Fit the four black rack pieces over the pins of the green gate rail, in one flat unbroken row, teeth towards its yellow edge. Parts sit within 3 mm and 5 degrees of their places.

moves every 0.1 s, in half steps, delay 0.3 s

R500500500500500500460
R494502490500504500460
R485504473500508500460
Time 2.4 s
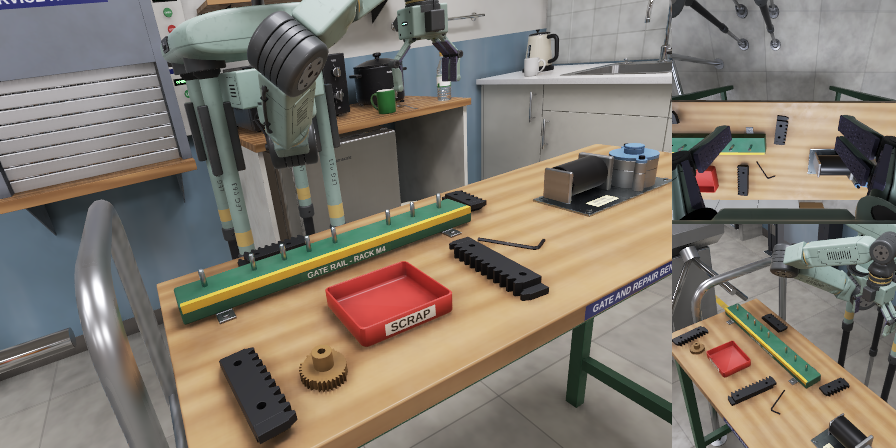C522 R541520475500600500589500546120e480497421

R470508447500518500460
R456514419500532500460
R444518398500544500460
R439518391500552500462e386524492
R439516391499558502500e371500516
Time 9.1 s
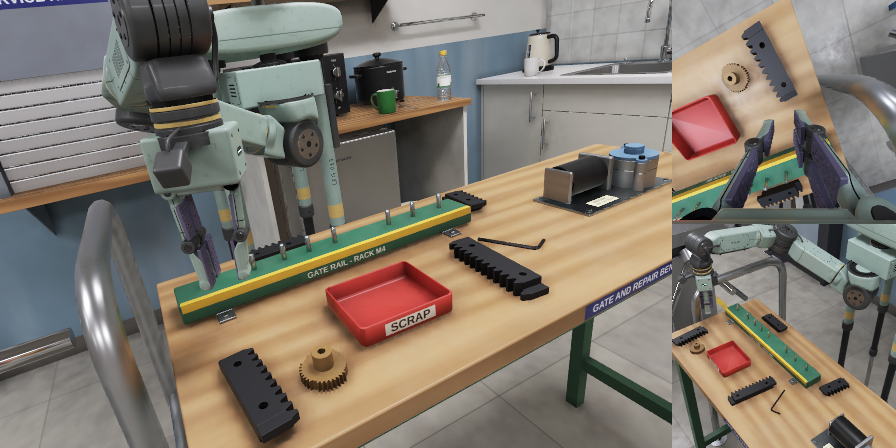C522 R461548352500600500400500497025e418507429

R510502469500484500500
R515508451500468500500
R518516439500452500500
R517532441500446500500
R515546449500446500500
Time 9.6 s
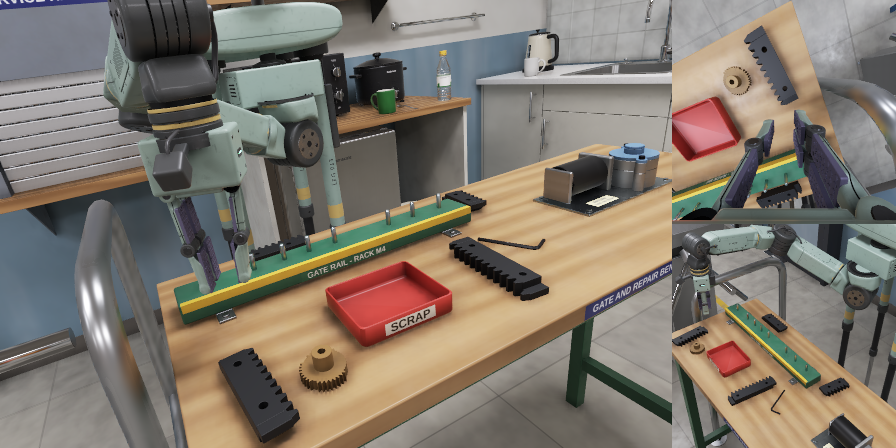C522 R462548348500600500401500489025e423509425

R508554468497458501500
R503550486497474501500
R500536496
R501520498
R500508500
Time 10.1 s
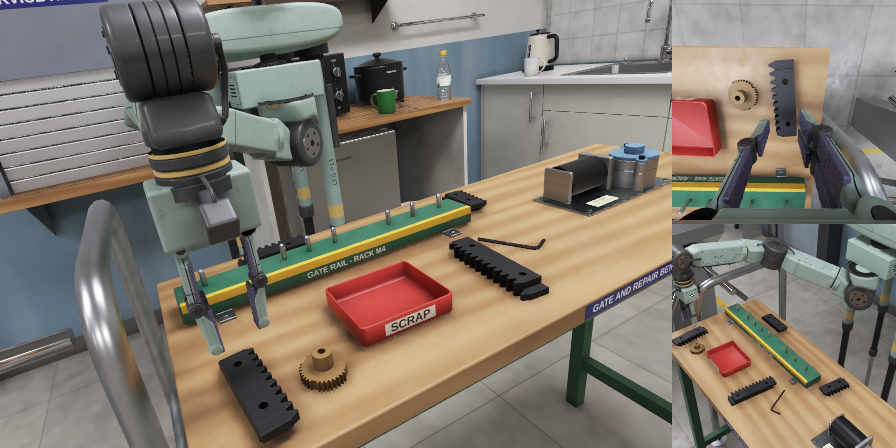C522 R465560336500600500415500448049e432517418

hold
hold
hold
R500514500
R500532500
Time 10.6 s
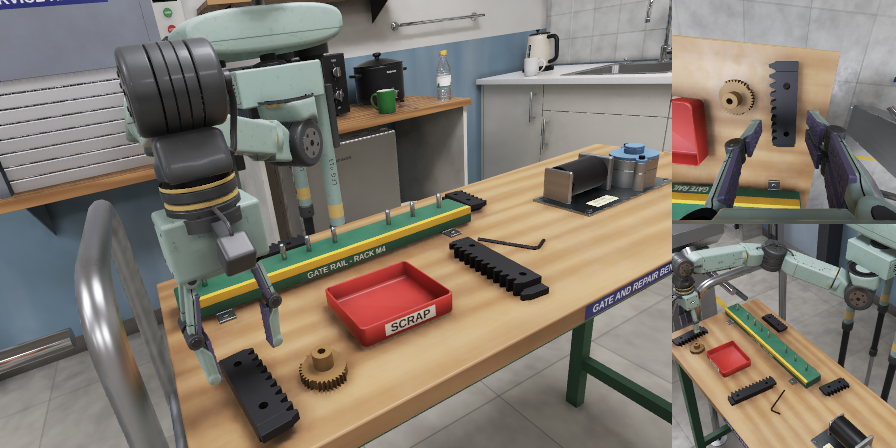C522 R465562336500600500415500447056e431518418

R500546500
R500548500
R500536500
R500520500
R500506500
hold
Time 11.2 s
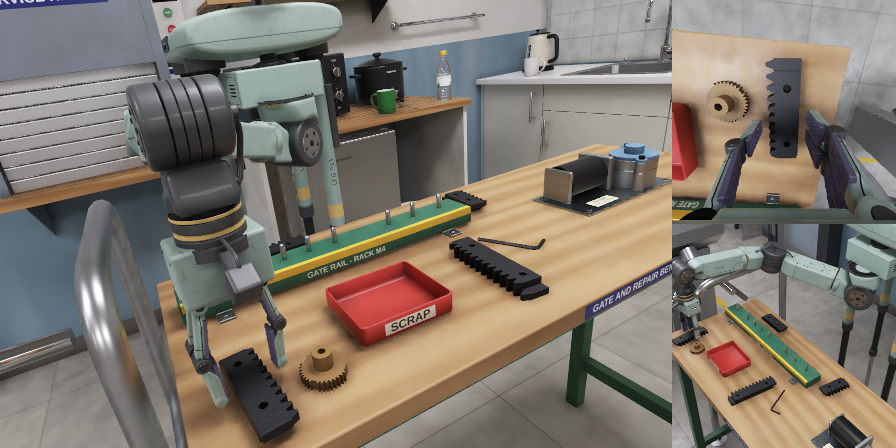C522 R465572336500600500415500447056e428522417

hold
R500500500500500500469
hold
hold
hold
hold
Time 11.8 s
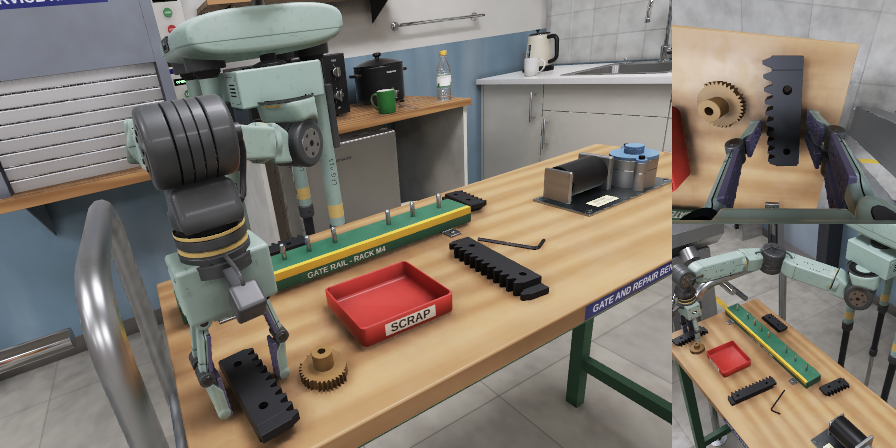C522 R465573336500600500415500447054e428523417

hold
hold
hold
R500496500
R500480500
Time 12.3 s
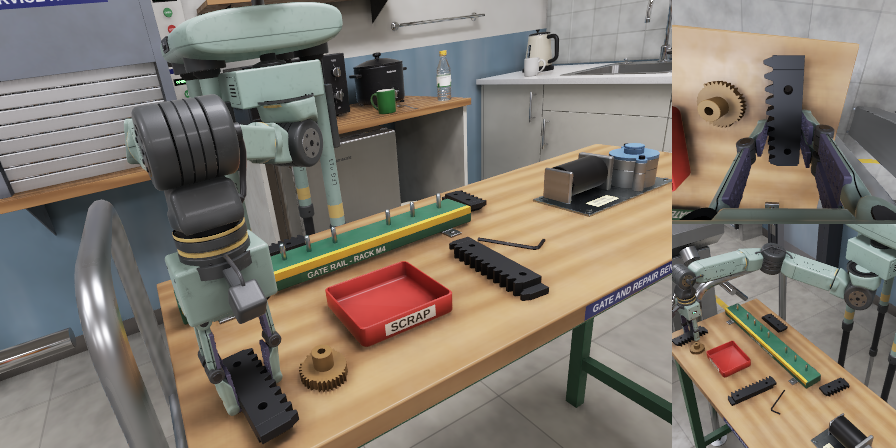C522 R465573336500600500415500447038e428523417

R500456500
R500424504
R499402511500504500500
R492406532500524500500
R484428558500548500500
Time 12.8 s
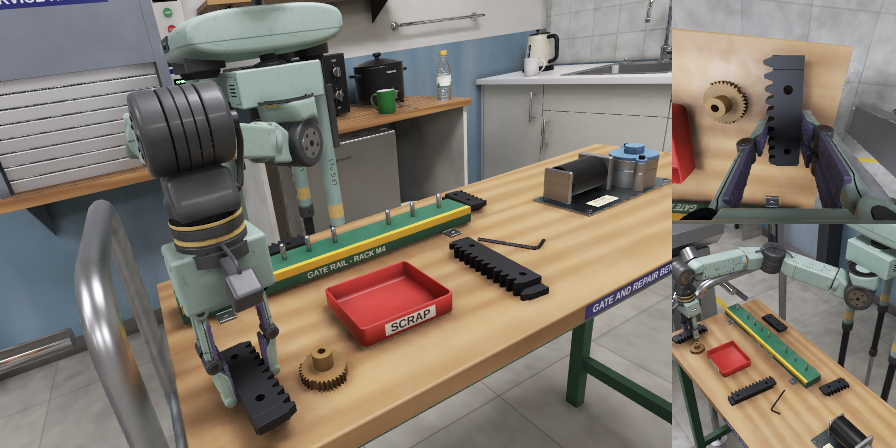C522 R465567336500600500415500447038e430519418

R476458573500566500500
R476478581501578498500
R477494579503582499500
R479500575503580499500
R480502574503580499500e446492553
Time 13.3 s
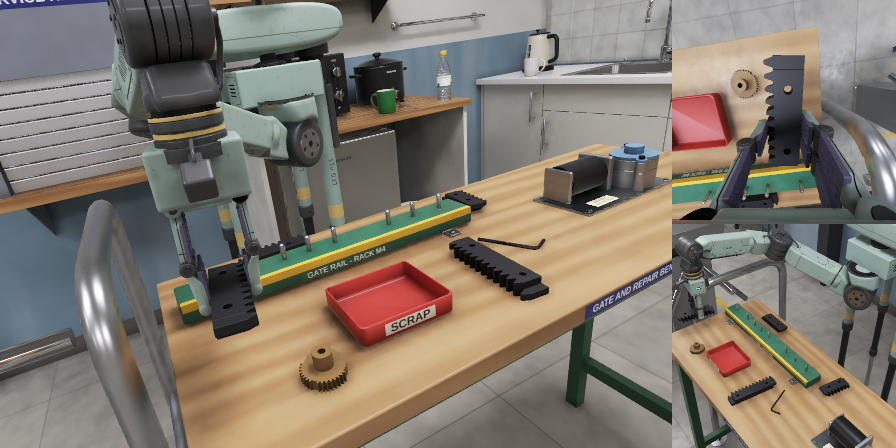C522 R461548350500600499401500489038e419508428

R481502576501584498500e444504549
R478504577501582498500e443516546
R477508579503580499500e444522547
R479516575503570499500e450526545
R481522567503560499500e458516548
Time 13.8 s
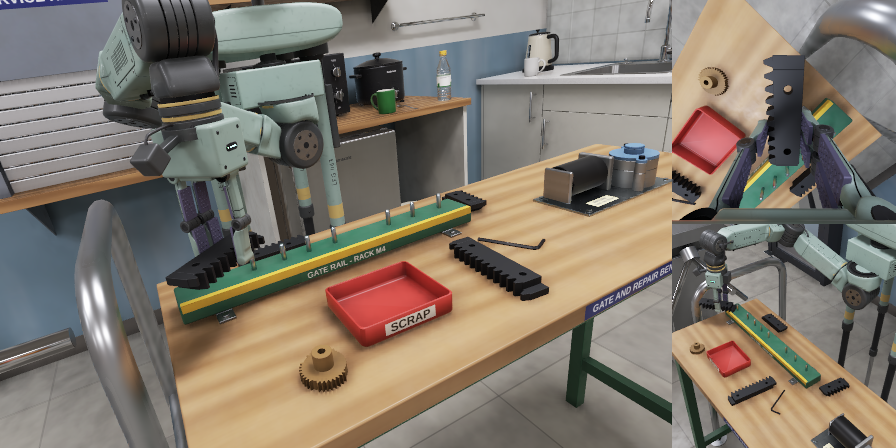C522 R457548368500600499415500553038e404506442

R486528547503542499500e471508536
R493532526500524500500e482508520
R499528511500510500500
R499516502
R498506499
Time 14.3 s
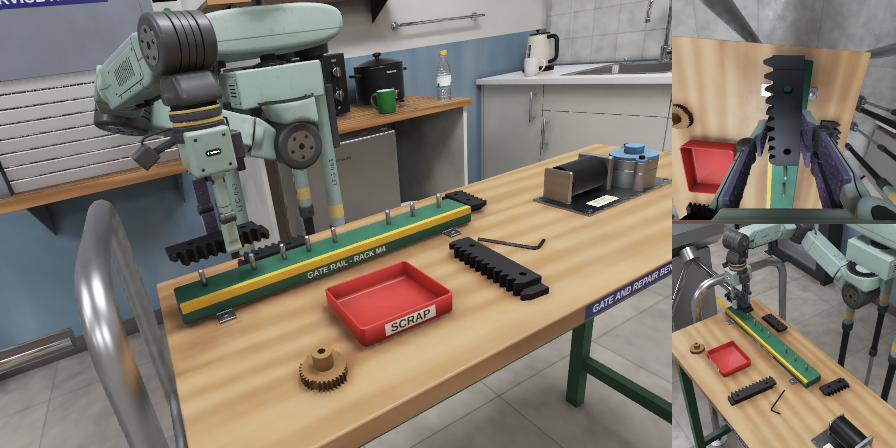C522 R452553384500600500452500588038e395510452

hold
hold
hold
R502500501
R503504499
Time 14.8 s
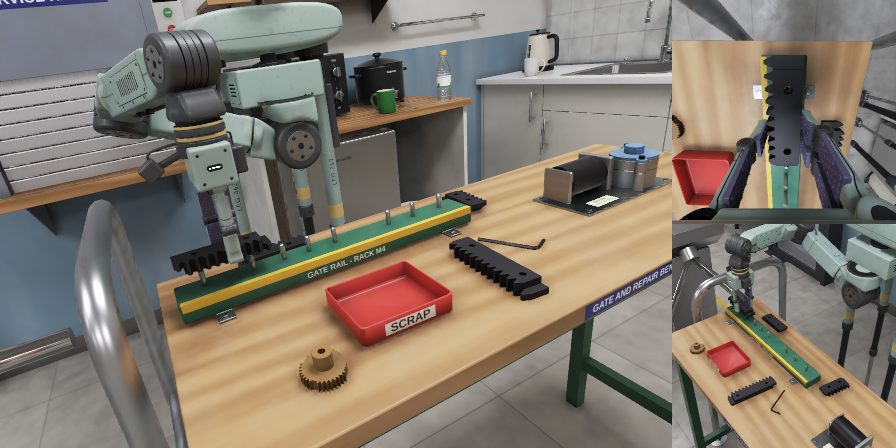C522 R452556385500600500455500589038e394511453

R503508499502502501500
R500512500
R500512500
R500512500
R500510500
R500510500
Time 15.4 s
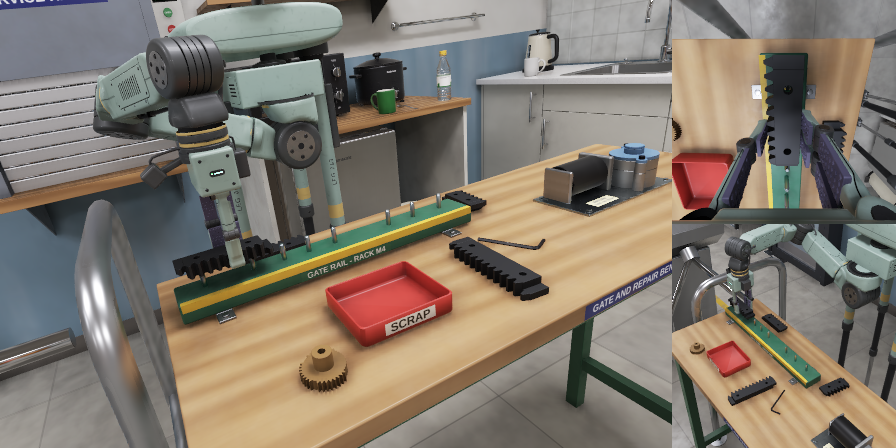C522 R452559385500600501455499589038e394511452

R500510500
R500512500
R500512500
R500512500
R500512500
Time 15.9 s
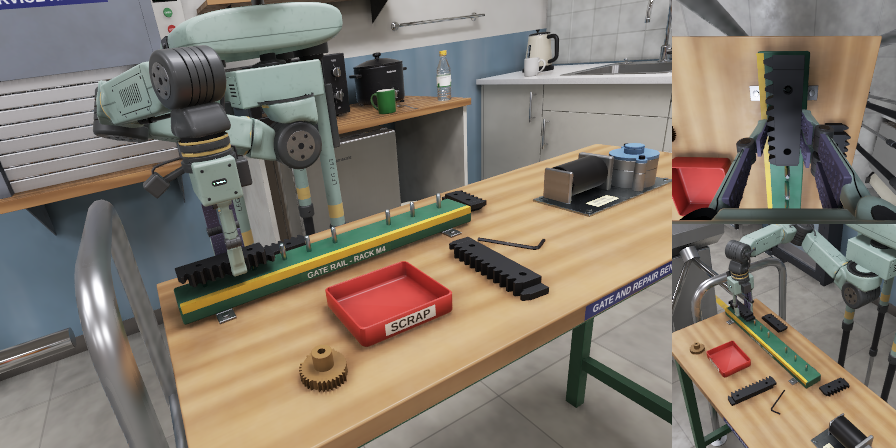C522 R452562385500600501455499589038e394513452

R500512500
R500508500
hold
hold
R500502500500500500518
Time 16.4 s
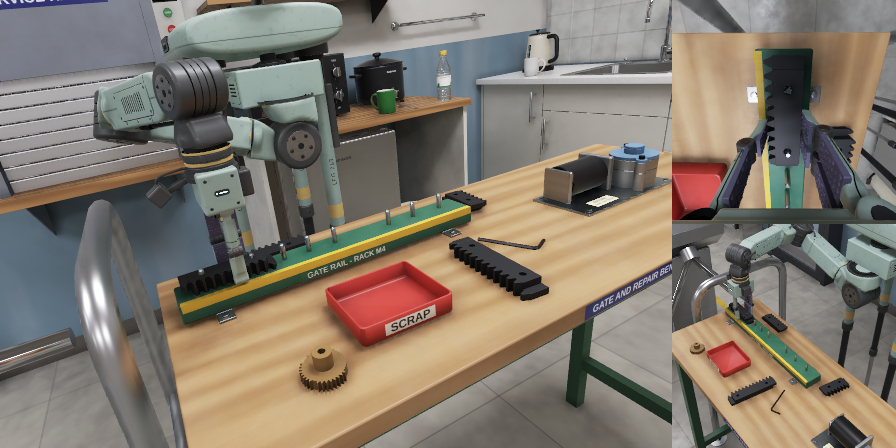C522 R452565385500600500455499589038e393514452

hold
hold
hold
hold
hold
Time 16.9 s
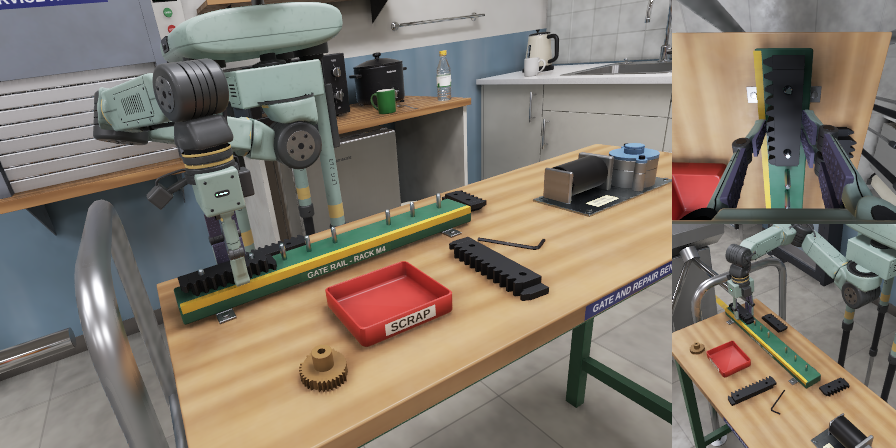C522 R452565385500600500455500589056e393514452

R500490500
R500472500
R504452505500498500500
R515434510500494500500
R541434525500488500500
R572450544500478500500e519486483
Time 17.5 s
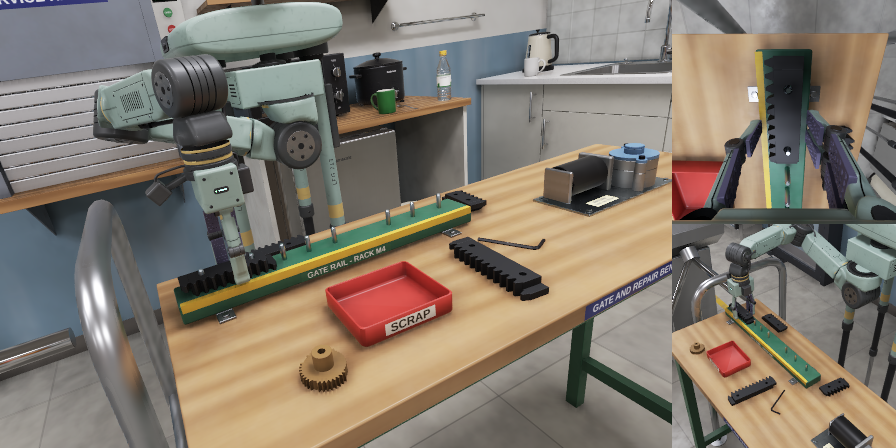C522 R452561385500600500455500589056e394511452

R594470561500470500500e518514464
R607486568501462498500e525516454
R608496569503458499500e535502453
R607502568502456501500e544492453
R608502569500454500500e550490450
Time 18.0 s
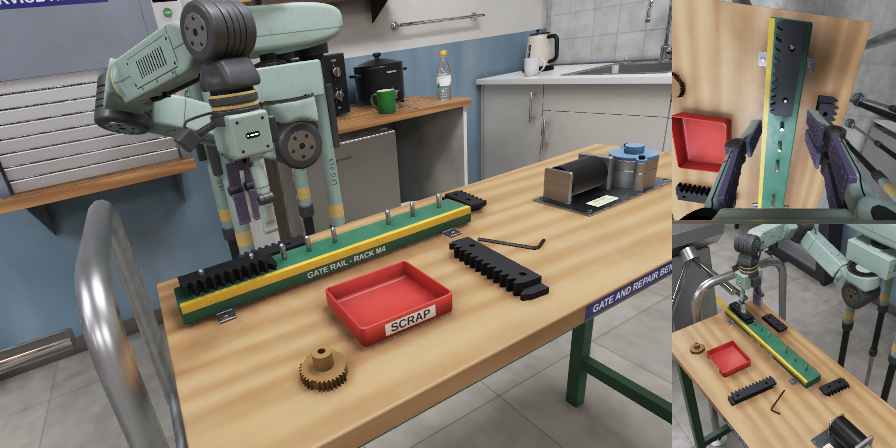C522 R469548395500600500440500580056e399509446

R608500569501450498500
R607500568501450498500
R605500567501450498500
R605500567501450498500
R608500569501448498500e598492447
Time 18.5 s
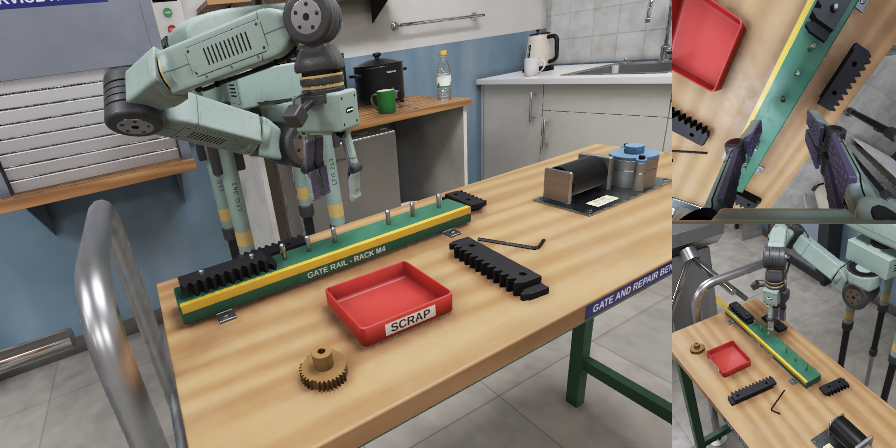C522 R497548413499600500412499548056e414506433

R608502569501450498500e605494450
R608500569501452498500e619516445
R608500569501454498500e628520449
R608504569501458498500e627508467
R601516565501464498500e619500483
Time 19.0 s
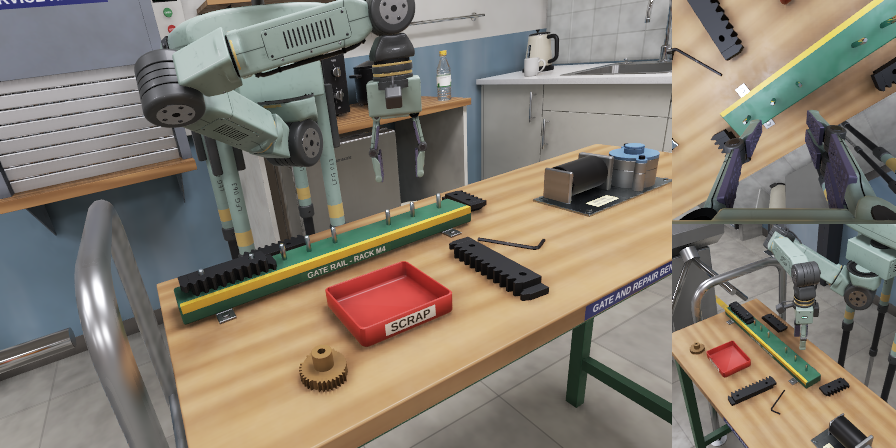C522 R524548431499600500400499504056e440504420

R583536552501472498500
R559552534499478497500
R531558519499486497500
R512550507501492498500
R503534499
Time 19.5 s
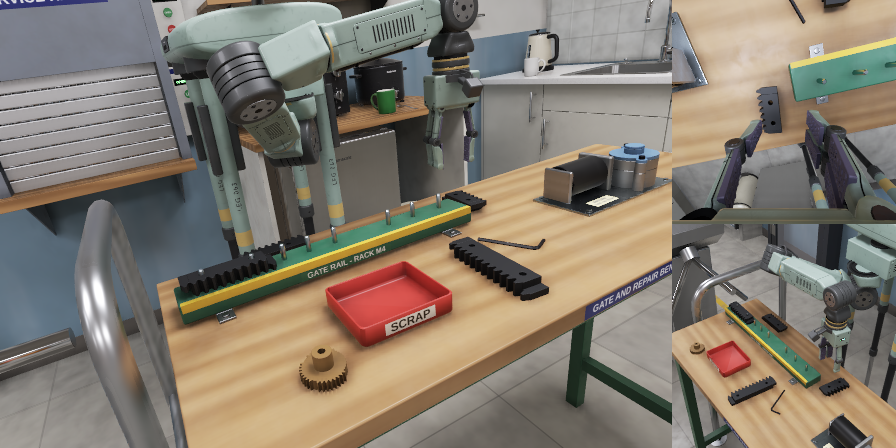C522 R550553447499600500404499471056e468507415

R501516498
R498506499
hold
hold
hold
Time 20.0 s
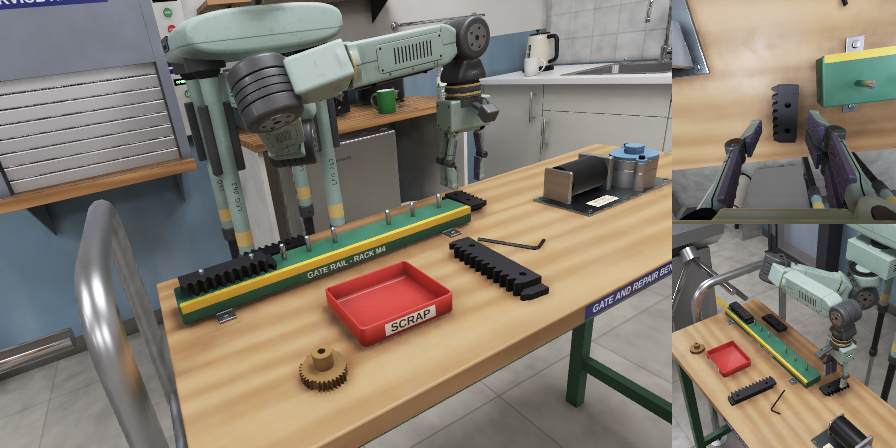C522 R553562449500600501406500466056e470510413

R498514499
R497532501
R497544501
R499546502
R500536500
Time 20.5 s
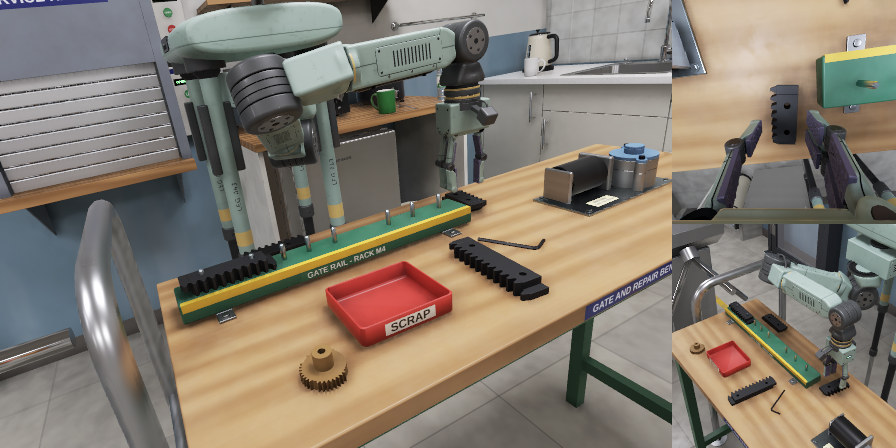C522 R552565449500600500406500467056e469511413

R500520500
R500506500
hold
hold
R500500500500500500469
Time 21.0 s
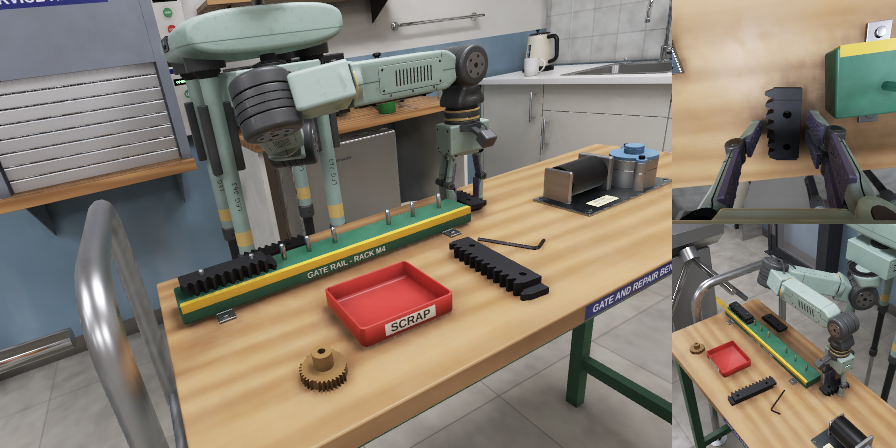C522 R552573449500600500406500467056e469514412

hold
hold
hold
hold
hold
hold
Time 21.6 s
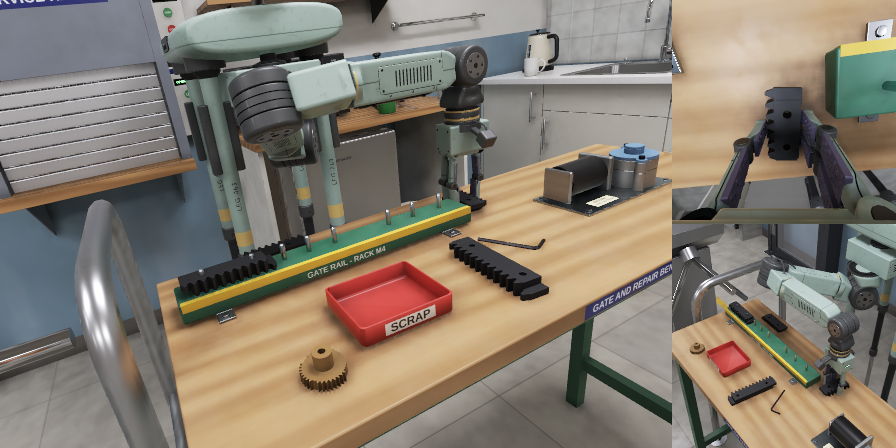C522 R552573449500600500406500467038e469514412

hold
R500490500
R500474500
R498446499e501484507
R497416496
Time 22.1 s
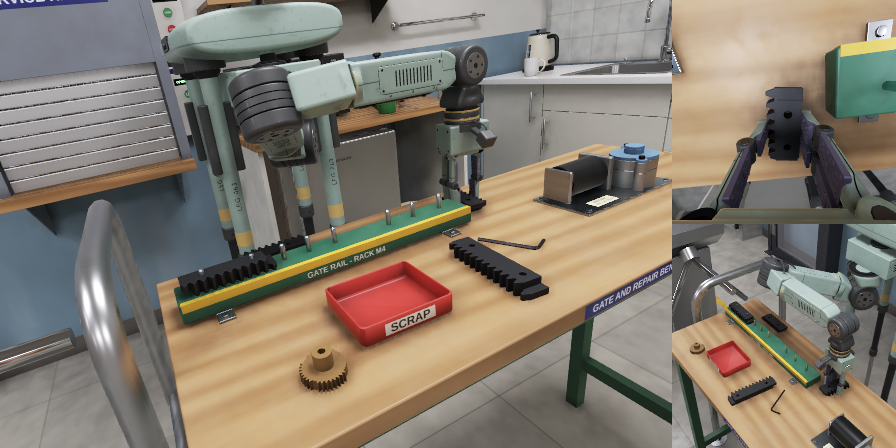C522 R552572449500600500406500467038e469514412

R485404490500504500500
R465414476499514502500
R438440459499526502500
R414466441500538500500
R400486433500548500500e382506515
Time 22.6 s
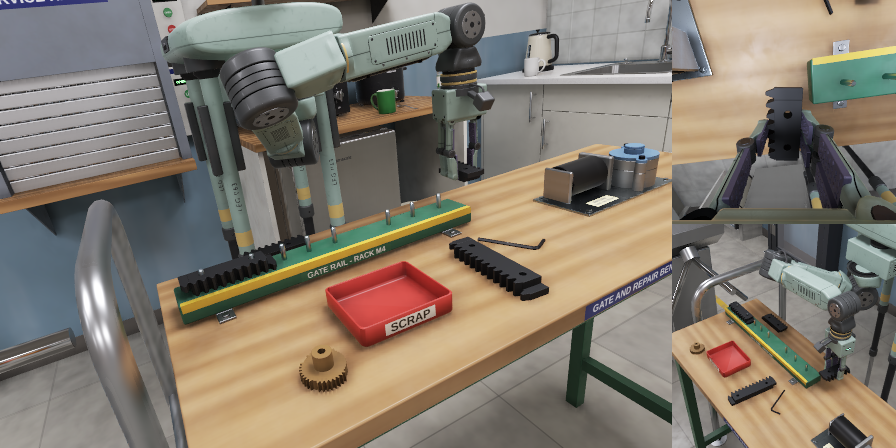C522 R548553446500600500404500470038e465506415

R397496430500554500500e383512522
R401500432501556503500e392510530
R401502434501560503500
R401500434499562502500
R402500433499562502500
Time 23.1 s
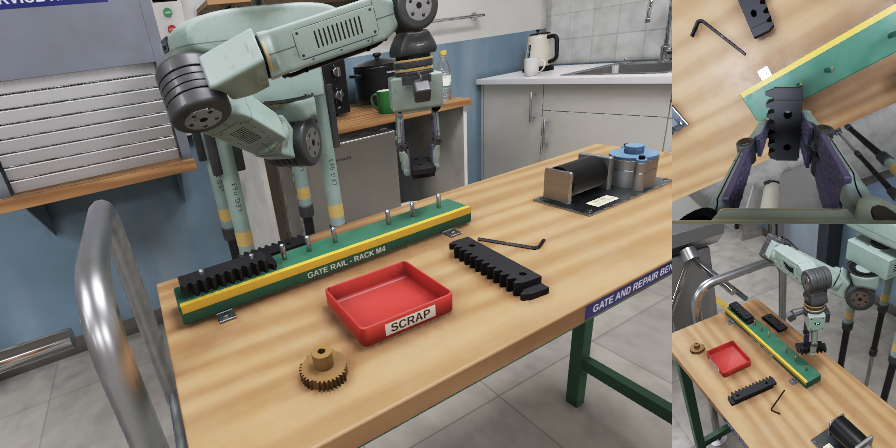C522 R524548430501600500401501513038e436507420

R402500433500560500500
R401500432500560500500e426508551
R399500431499558502500e434510550
R399502431499554502500
R405510436499546502500
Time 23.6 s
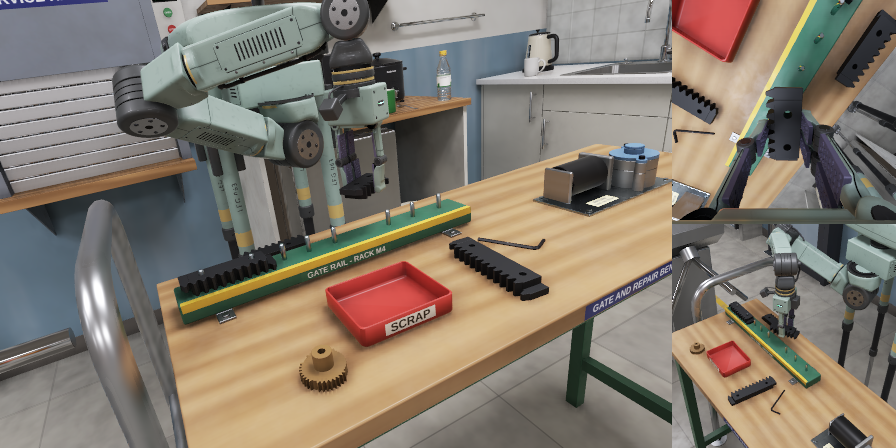C522 R498548412501600500423501564038e412508434

R416518445499536502500
R441526458499524502500
R468532475499514502500
R489528492500506500500
R496518498
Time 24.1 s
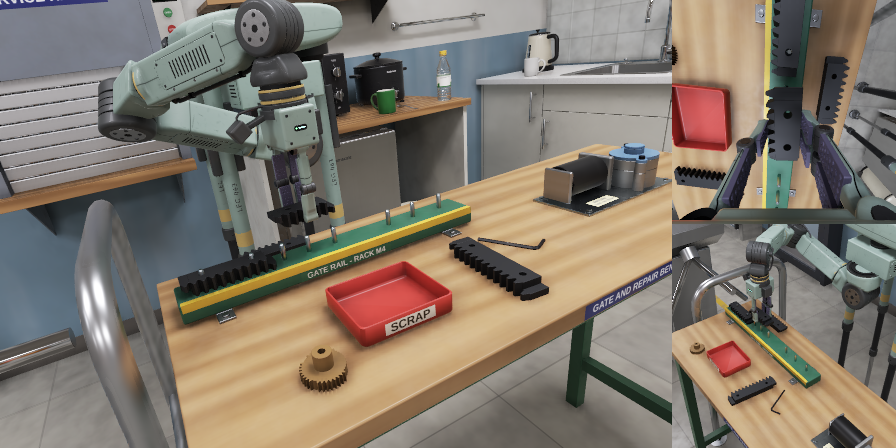C522 R475552397500600500452500588038e400511444

R500508500
hold
hold
hold
R500502500
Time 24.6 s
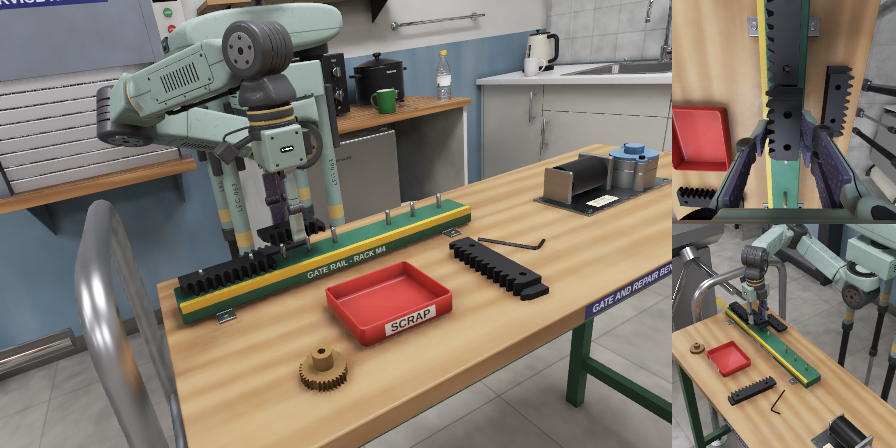C522 R473556396500600500454500589038e399513444

R501504498
R501508498
R503510499
R502512501
R500512500
R500512500
R500512500
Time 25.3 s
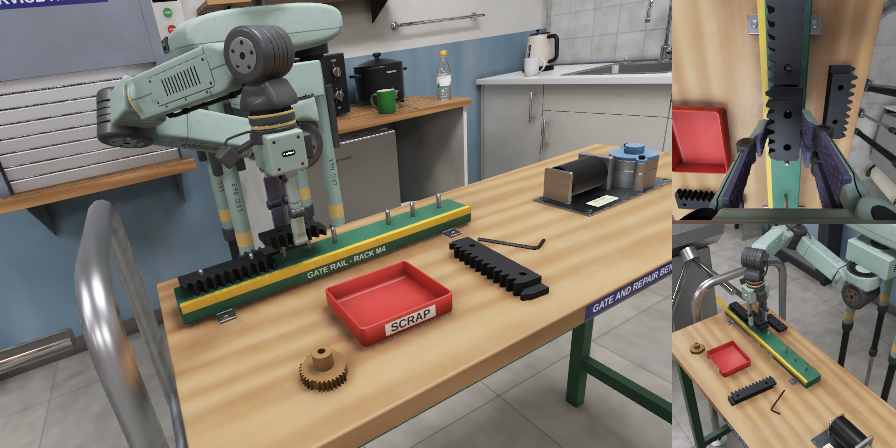C522 R474558396500600500454500589038e399514444

R500510500
R500510500
R500512500
R500512500
R498512499
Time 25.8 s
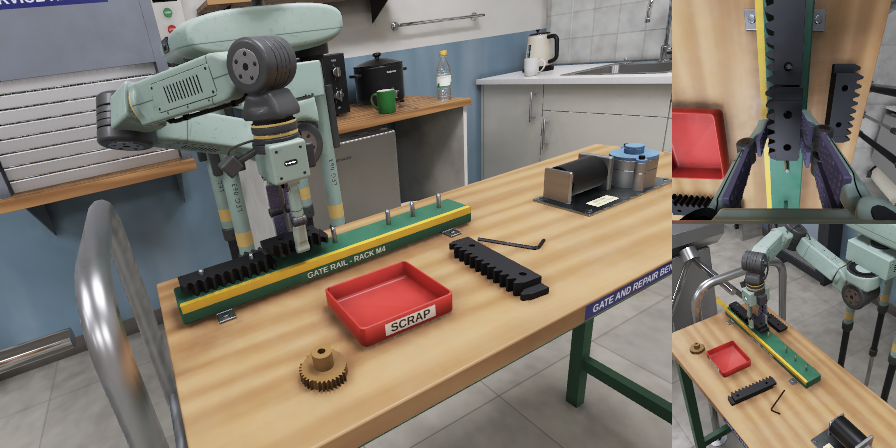C522 R474561396500600500454500589038e399515444

R498510499e496510498
R500508500e497510496
R500504500
hold
hold
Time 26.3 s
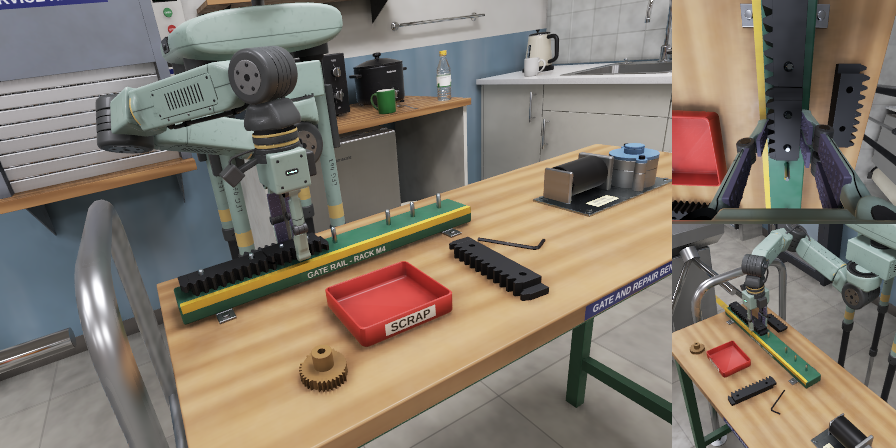C522 R474564396500600500454500589038e398517443

R500500500500500500518
hold
hold
hold
hold
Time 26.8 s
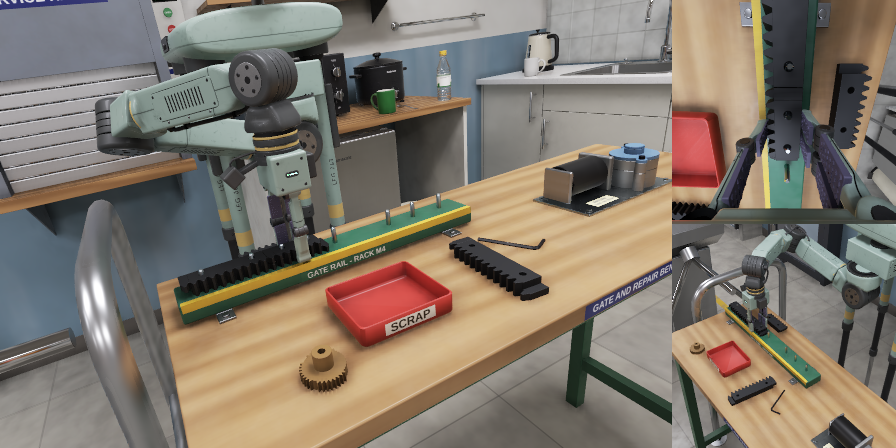C522 R474564396501600500454500589048e398518443

hold
R500490500
R500472500
R507452499500498500500
R521436495500492500500
R549436490500478500500
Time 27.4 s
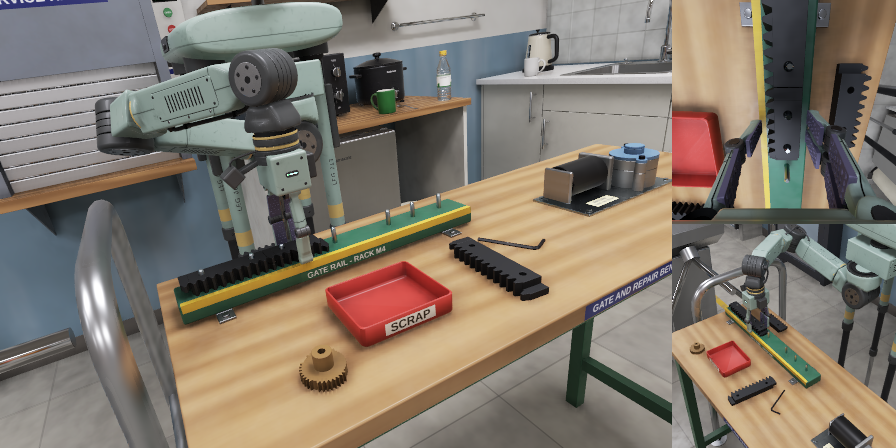C522 R474563396500600500454500589056e398516443

R581452485500460500500
R603472479499446502500
R610490478499440502500
R612498479500434500500
R607500479498432499500e592518436
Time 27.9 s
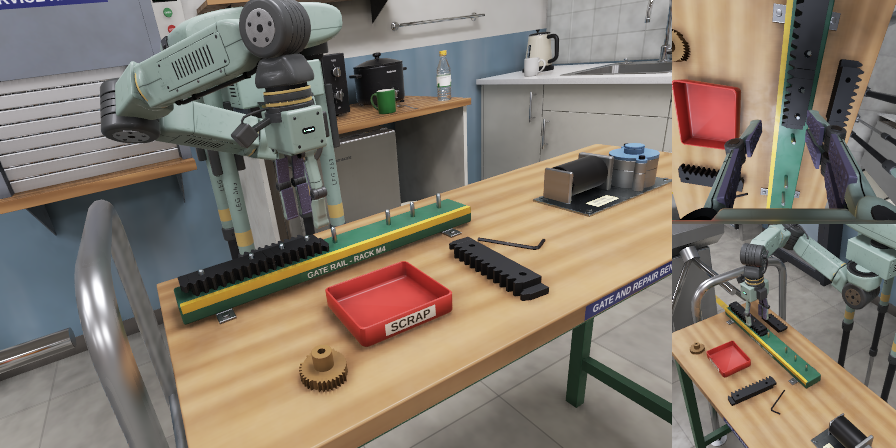C522 R486549393500600500437500578056e411510433

R607500479498430499500
R606502478498430499500
R606502478498432499500
R610504478499432497500
R606516478498438499500
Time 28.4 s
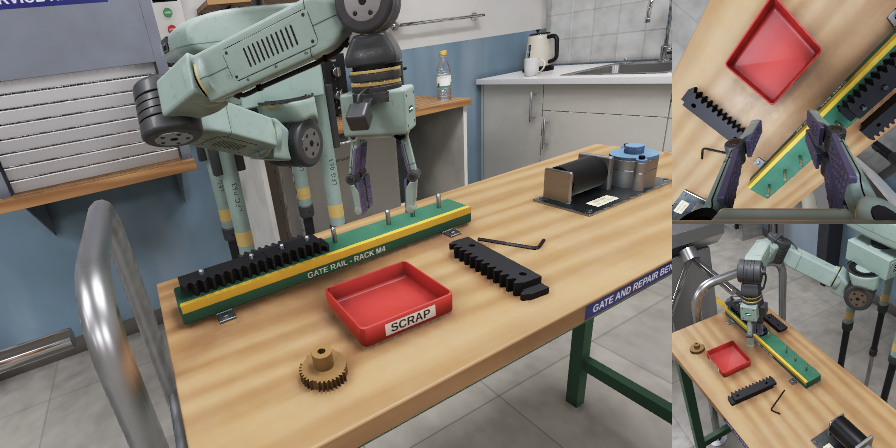C522 R514548388499600500404499528056e436513417

R593536480498448499500
R569552486498458499500
R536560492498474499500
R512552495498486499500
R501536498
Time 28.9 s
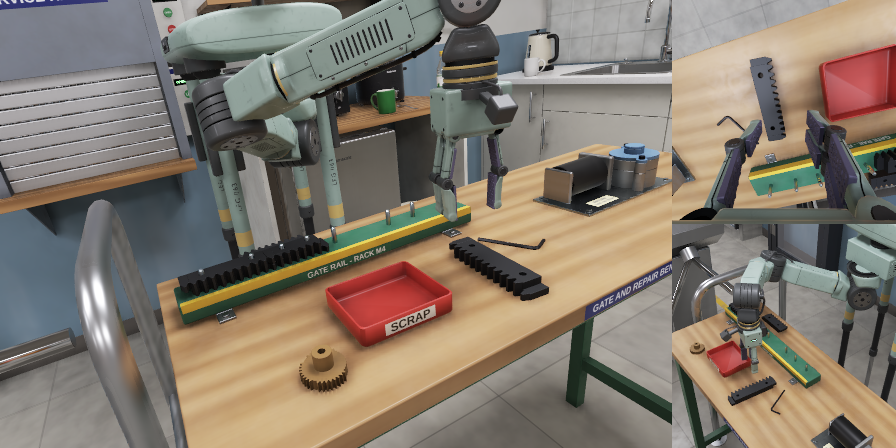C522 R541553383500600500404500474056e460517411

R501516498
hold
R500500500
hold
hold
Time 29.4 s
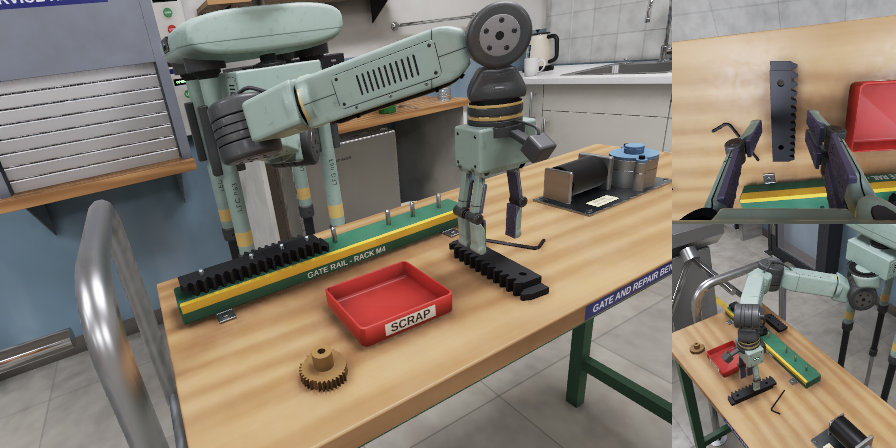C522 R544562382500600500407500464056e460521409

R500516500
R500532500
R500546500
R500546500
R498536499
R498520499
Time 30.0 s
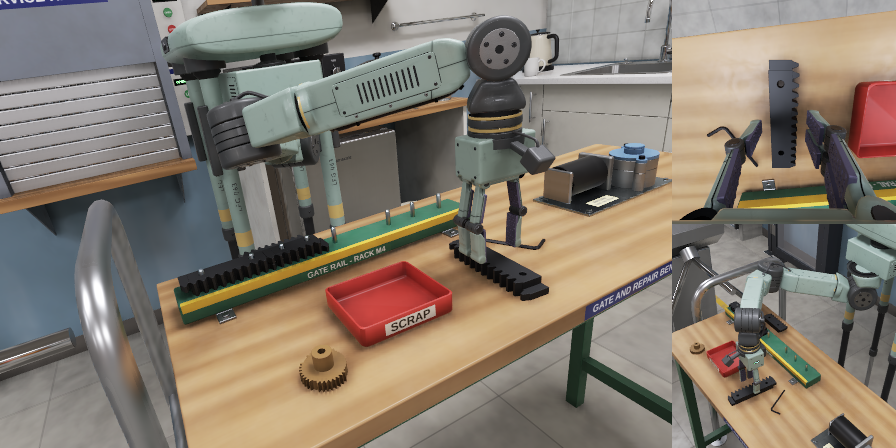C522 R544568382500600500406500465056e459524409

hold
hold
R500500500
hold
R500500500500500500469
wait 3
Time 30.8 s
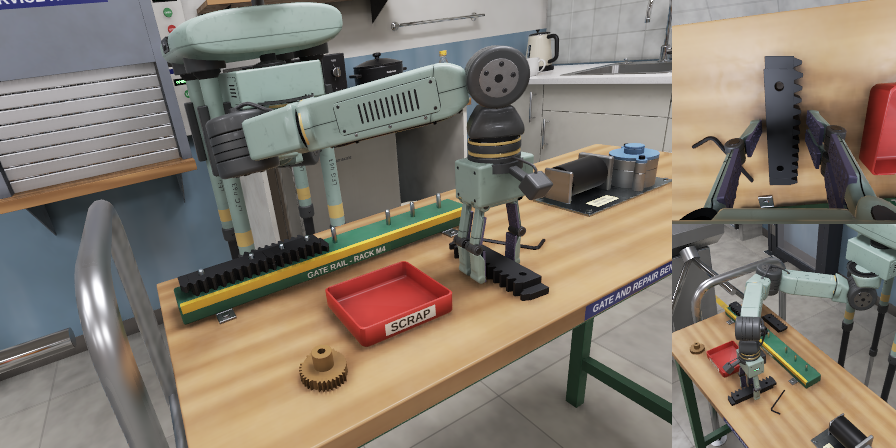C522 R544573382500600500406500465056e459526408

hold
hold
hold
hold
R500498500
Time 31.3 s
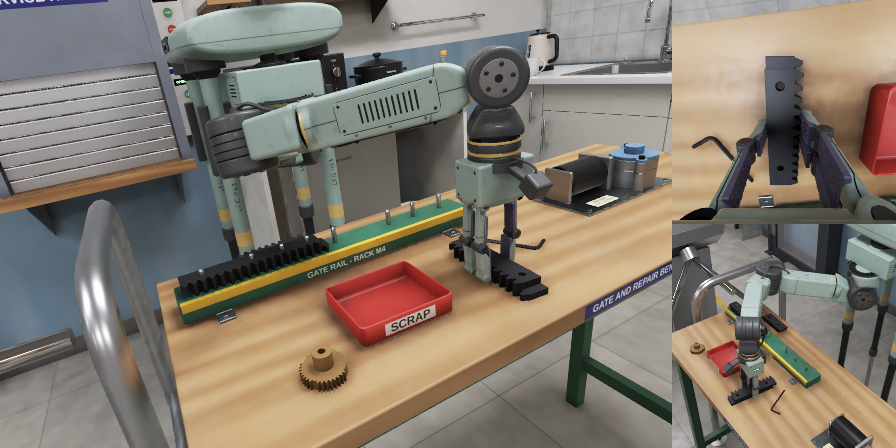C522 R544573382500600500406500465038e459526408

R500484500
R500462500
R499432502
R495410504500496500500
R479406514500484500500
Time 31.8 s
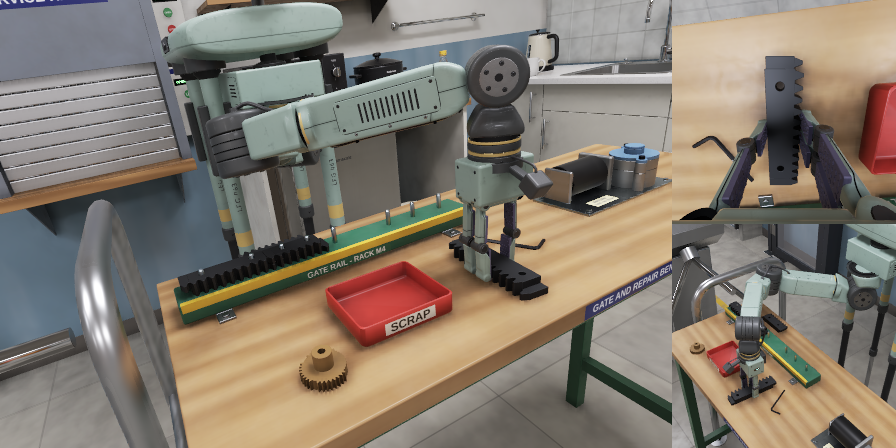C522 R544571382500600500406500465038e459525409

R461422524500466500500
R445446534500448500500e447466517
R437472541502434501500e434482516
R437490541502428501500e433498514
R436498538502424501500e430494519
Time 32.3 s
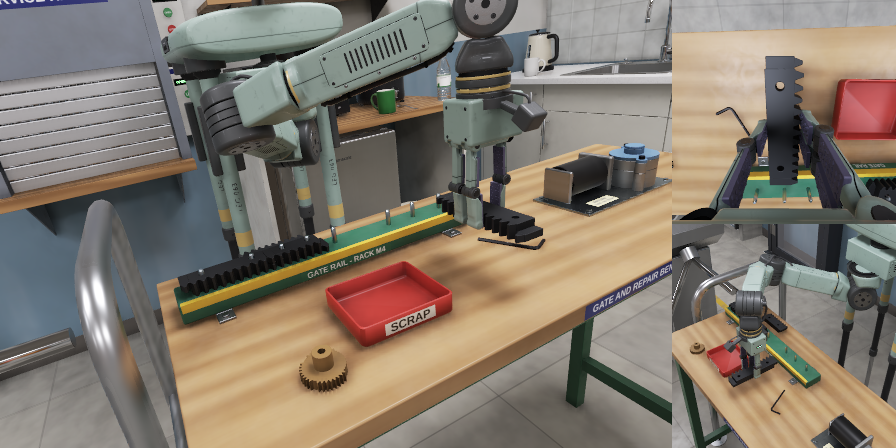C522 R538550385500600499414500449038e453514412

R439500537502426501500e437496520
R440500538502426501500e440506517
R441502536502426501500e440502522
R441502536502426501500e441502525
R439504540502426501500e438500530
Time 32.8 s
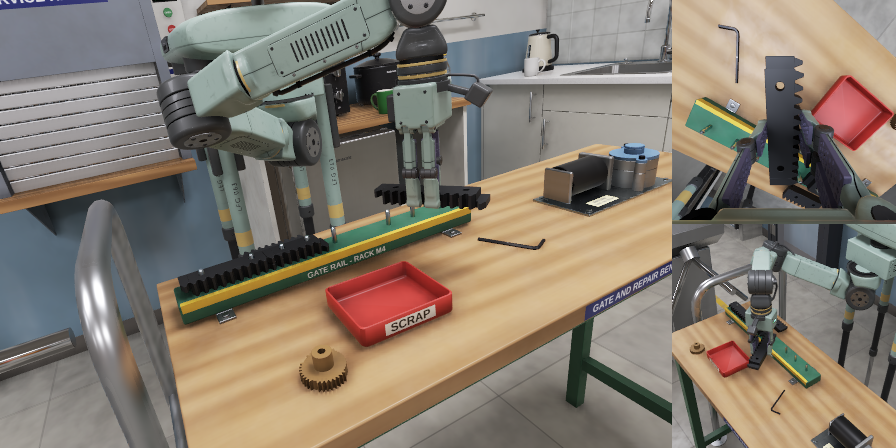C522 R520548397500600499469499405038e436514417

R437508541502430501500e437504532
R441514536502442501500e441506532
R449522531502452501500e448502533
R469528519502468501500e464502524
R486528508500482500500
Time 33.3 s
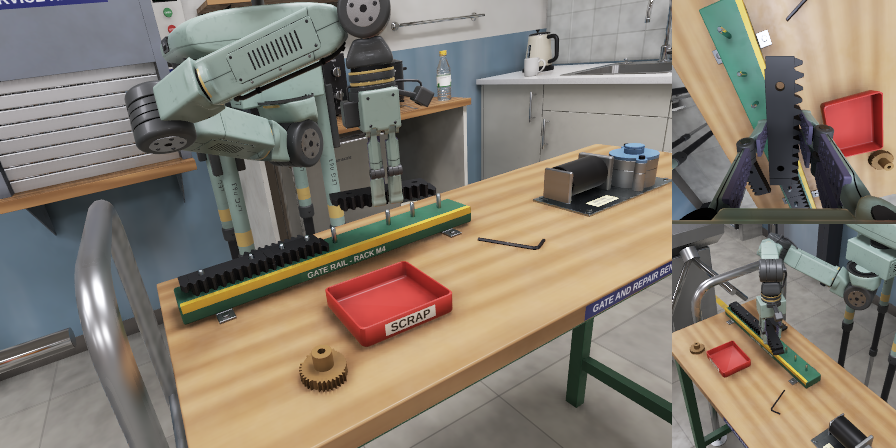C522 R506549406500600500526500404038e419515425

R496522503
R500512500
R500504500
hold
hold
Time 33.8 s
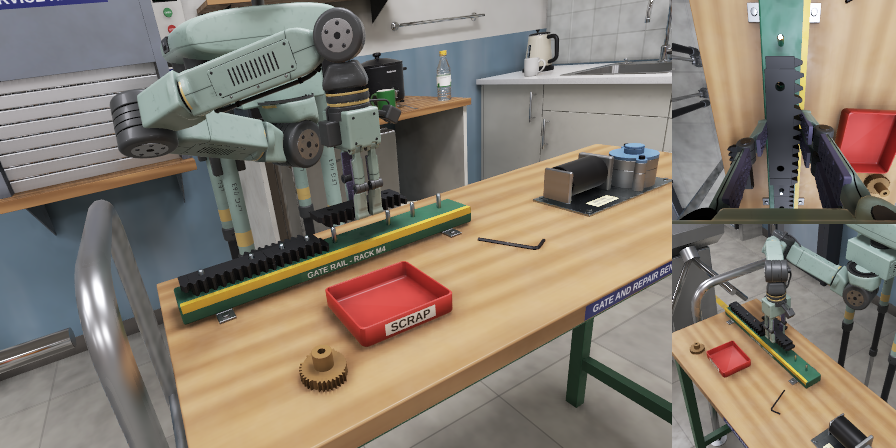C522 R500556409500600500545500411038e414516428

R500502500
R500504500
R500508500
R500510500
R500512500
R502510501
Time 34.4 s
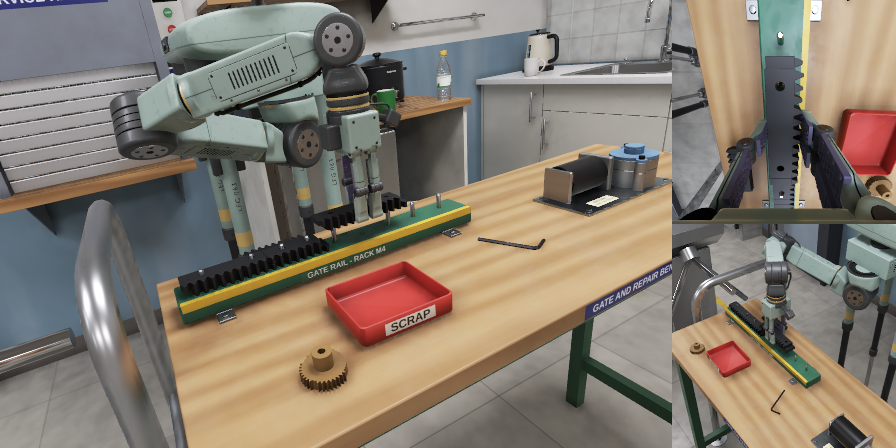C522 R500557409500600500545500411038e414517428

R502510501
R500510500
R500512500
R500512500
R499510502
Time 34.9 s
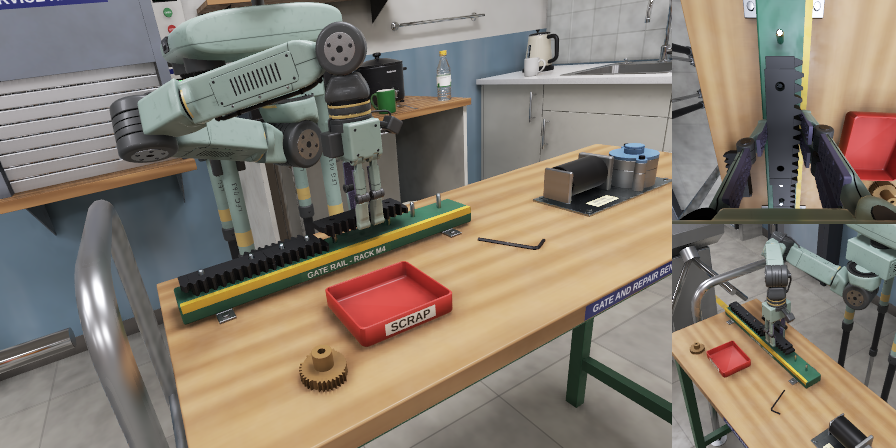C522 R500560409500600500545500411038e414518427

R499510502
R498510499
R498512499500500500500
R498510499
hold
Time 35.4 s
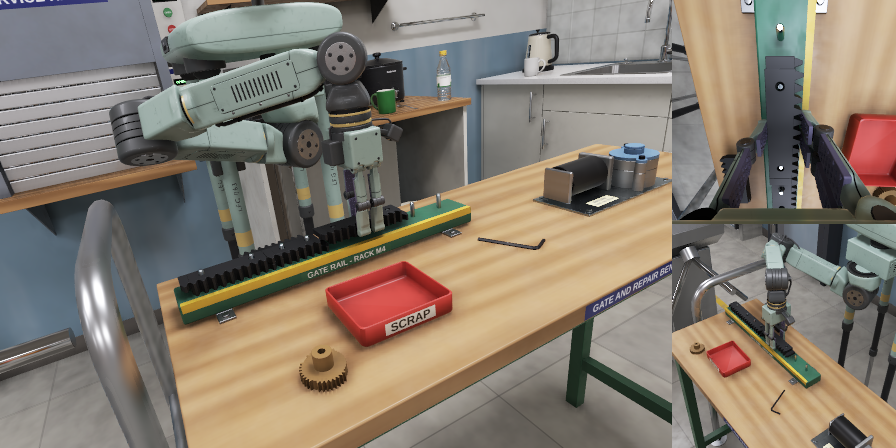C522 R500563409500600500545500411038e413520427

hold
R500502500500500500518
hold
hold
hold
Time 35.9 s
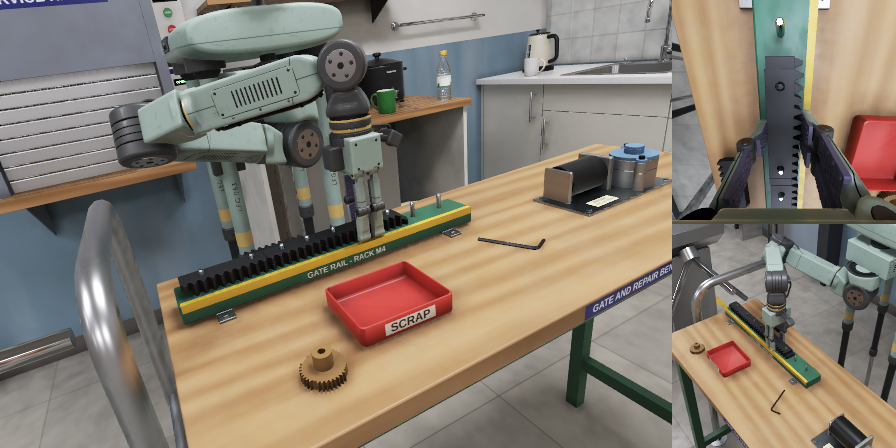C522 R500564409500600500545500411038e413521427

hold
hold
R500490500
R500474500
R493454501
